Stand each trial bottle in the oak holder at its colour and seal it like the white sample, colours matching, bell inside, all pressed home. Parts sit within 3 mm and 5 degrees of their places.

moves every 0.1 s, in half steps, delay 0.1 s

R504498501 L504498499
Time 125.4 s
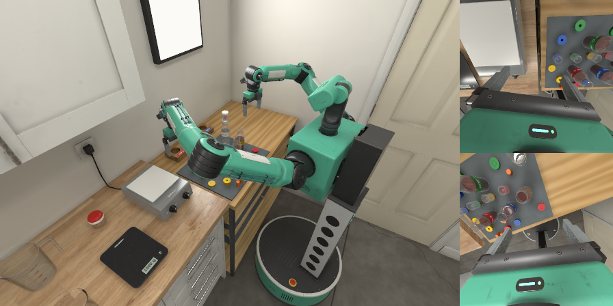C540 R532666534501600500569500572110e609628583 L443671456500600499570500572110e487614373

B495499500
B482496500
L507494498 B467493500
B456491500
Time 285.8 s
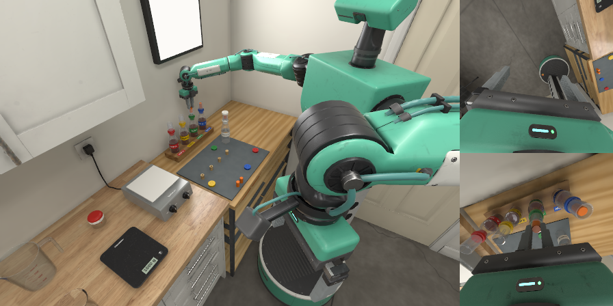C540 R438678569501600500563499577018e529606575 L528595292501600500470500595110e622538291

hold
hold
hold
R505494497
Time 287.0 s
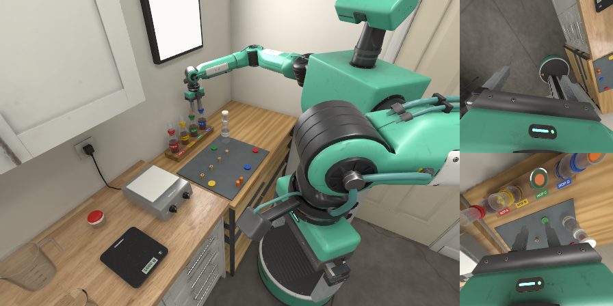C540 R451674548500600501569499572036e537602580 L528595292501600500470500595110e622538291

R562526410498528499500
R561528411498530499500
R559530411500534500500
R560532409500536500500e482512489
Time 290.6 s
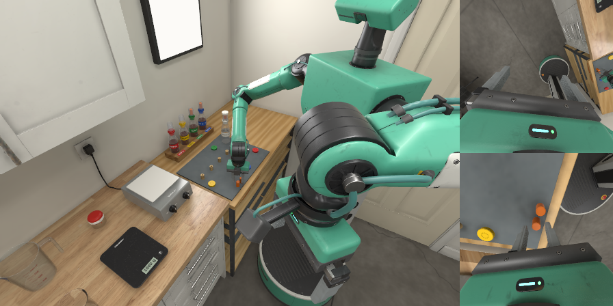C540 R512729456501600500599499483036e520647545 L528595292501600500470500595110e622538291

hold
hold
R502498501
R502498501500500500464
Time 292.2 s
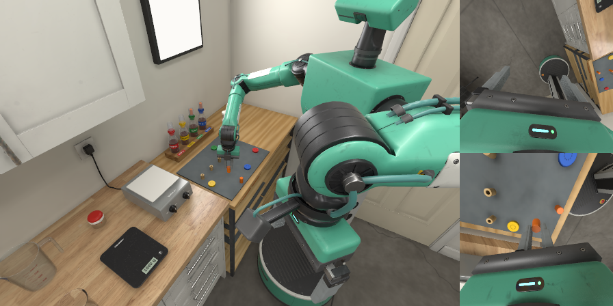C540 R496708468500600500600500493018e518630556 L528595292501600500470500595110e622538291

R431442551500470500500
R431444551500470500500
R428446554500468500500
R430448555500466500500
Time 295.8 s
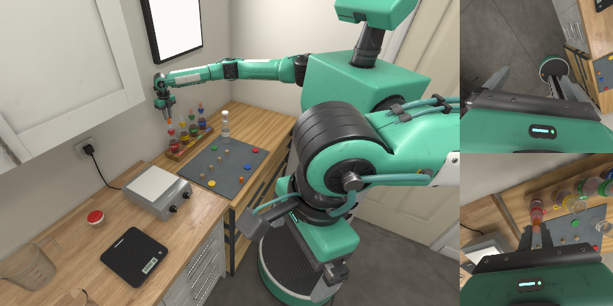C540 R413673525500600500564500577018e504610548 L528595292501600500470500595110e622538291

R504518501
R504518501
R504516501
R502508499
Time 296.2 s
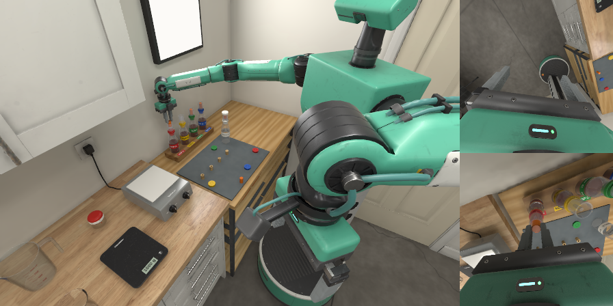C540 R413678525500600500564500577018e504612547 L528595292501600500470500595110e622538291

hold
hold
hold
hold
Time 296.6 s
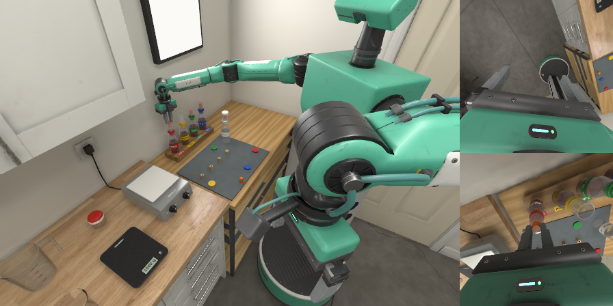C540 R413679525500600500564500577018e504612547 L528595292501600500470500595110e622538291

hold
R504496501
hold
R504498501
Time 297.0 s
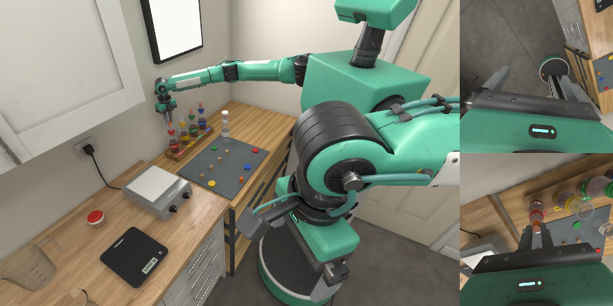C540 R413678525500600500564500577018e504612547 L528595292501600500470500595110e622538291

hold
hold
R502498501500500500518
hold
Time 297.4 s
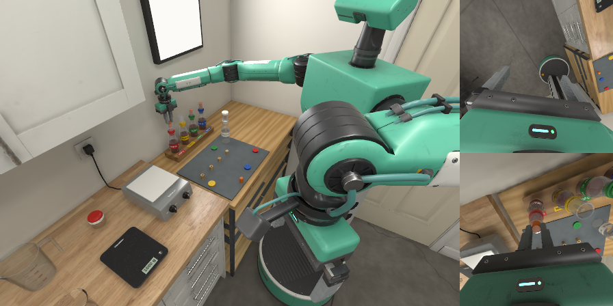C540 R413679525500600500564500577022e504612547 L528595292501600500470500595110e622538291

hold
hold
R504494499
R507476498
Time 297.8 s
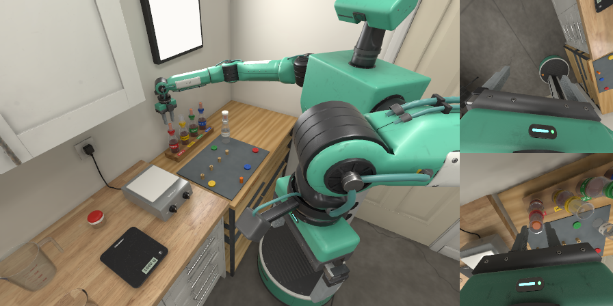C540 R413679525500600500564500577036e504612547 L528595292501600500470500595110e622538291

R517460492
R545464475
R574480459
R590500449
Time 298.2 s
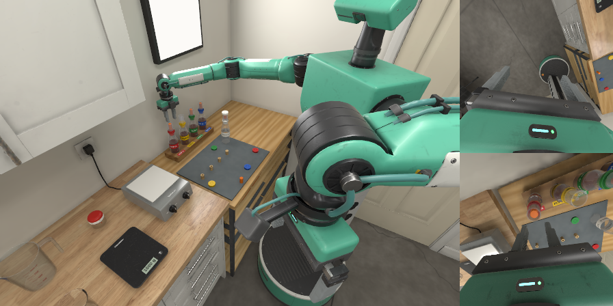C540 R420672522500600500564500577036e507610552 L528595292501600500470500595110e622538291

R593514446
R593524446
R591526445
R591530445
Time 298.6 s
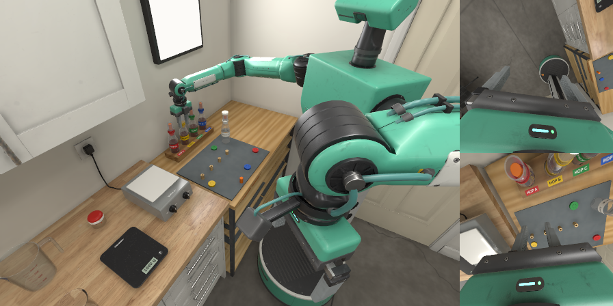C540 R439676510499600500564500577036e516610562 L528595292501600500470500595110e622538291

R591534445
R591536445
R592536448
R590538449499498498500e504508501
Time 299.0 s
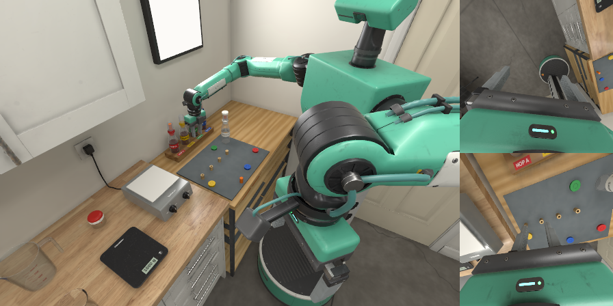C540 R461684497500600500564500577036e521613567 L528595292501600500470500595110e622538291

R588538448
R586540448
R588542448
R588542448
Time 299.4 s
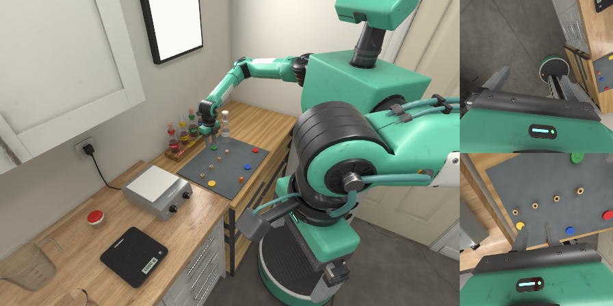C540 R480693485501600500563500577036e522616566 L528595292501600500470500595110e622538291

R585544450
R585546450
R585550450
R580552452
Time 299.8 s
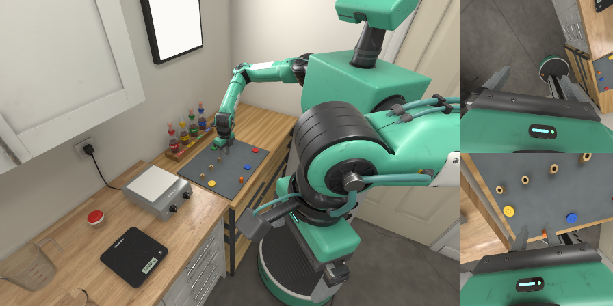C540 R499704474501600500563500577036e520624562 L528595292501600500470500595110e622538291

R577554456
R574560459
R564562464
R542552477
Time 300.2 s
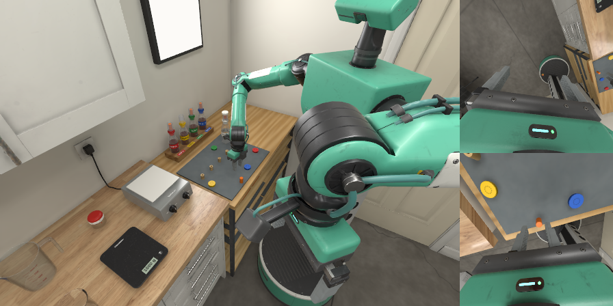C540 R513715466501600500563500577036e520633557 L528595292501600500470500595110e622538291

R522542488
R509522496
hold
hold
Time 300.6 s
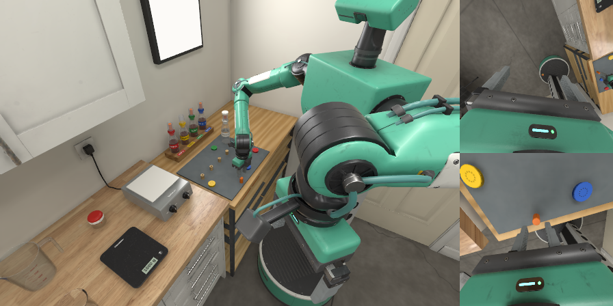C540 R517722463501600500563500577036e520639552 L528595292501600500470500595110e622538291

hold
hold
hold
R499500502
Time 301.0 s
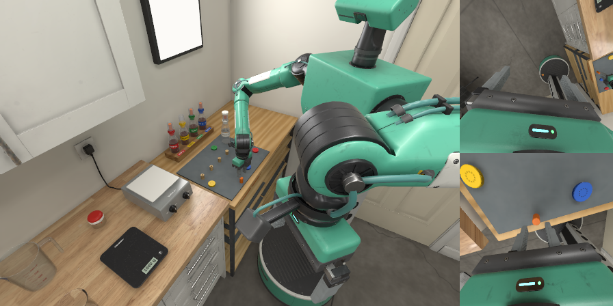C540 R517722463501600500563500577036e520639553 L528595292501600500470500595110e622538291

hold
hold
hold
R501516502
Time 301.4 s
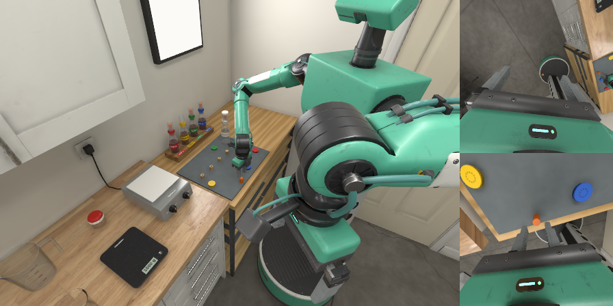C540 R517722464501600500563500577036e520639553 L528595292501600500470500595110e622538291

R501532502e500508494
R503536503e498510491
R501528502
R502516501
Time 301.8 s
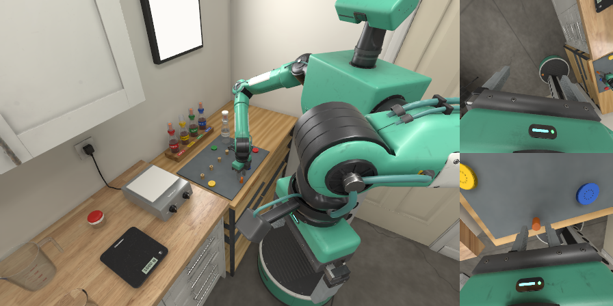C540 R517729464501600500563500577036e520641551 L528595292501600500470500595110e622538291

hold
hold
hold
R501498502500500500464
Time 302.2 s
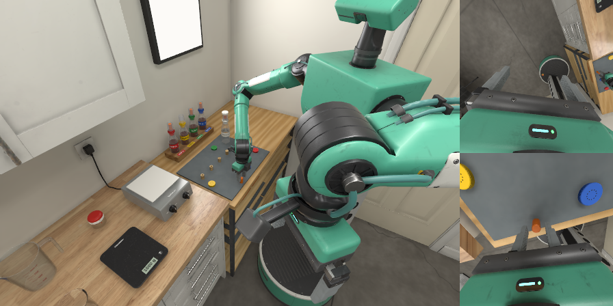C540 R517730464501600500563500577036e520642551 L528595292501600500470500595110e622538291

hold
hold
hold
R499488502
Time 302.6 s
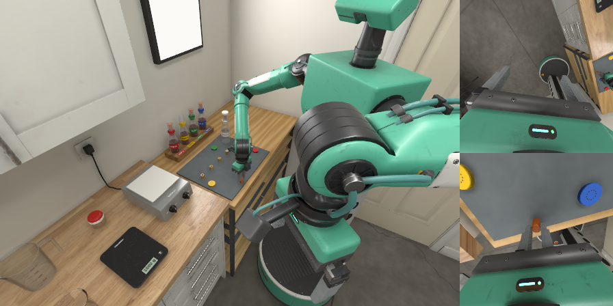C540 R517730464501600500563500577018e520642551 L528595292501600500470500595110e622538291

R498468506
R487448515
R470434531
R453430547
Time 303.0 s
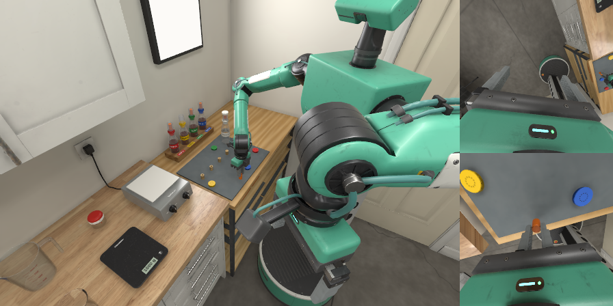C540 R514722466501600500563500577018e520638553 L528595292501600500470500595110e622538291

R445432555
R439436559
R439440559
R437442561
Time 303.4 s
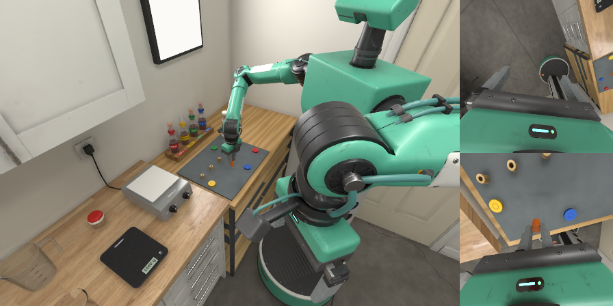C540 R502708478501600500563500577018e522626563 L528595292501600500470500595110e622538291

R436444563
R434444564
R434446564
R436448565
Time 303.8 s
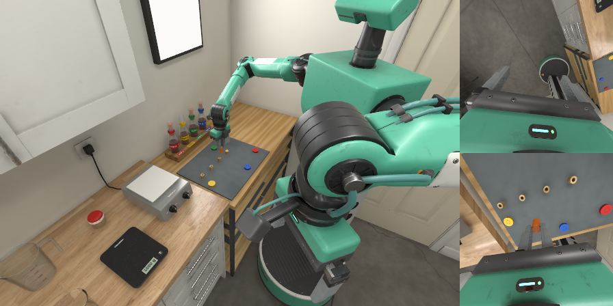C540 R487696491501600500563500577018e527615571 L528595292501600500470500595110e622538291

R436450565499502502500
R434450564
R434452564
R431452565
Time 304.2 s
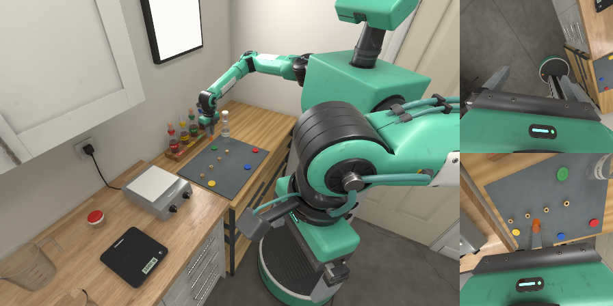C540 R472685505500600499564501577018e530609575 L528595292501600500470500595110e622538291

R433454566
R434454564e489484495
R431454565
R431456567
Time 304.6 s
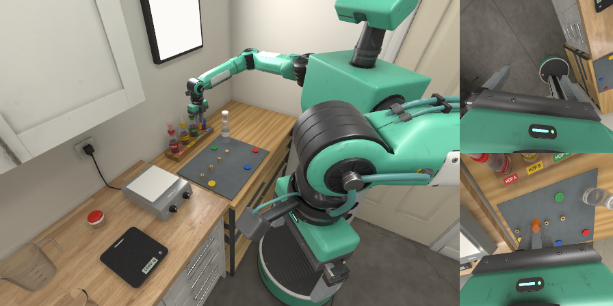C540 R456675519500600499564500577018e530605576 L528595292501600500470500595110e622538291

R431460567
R431462567
R431466567
R431472565
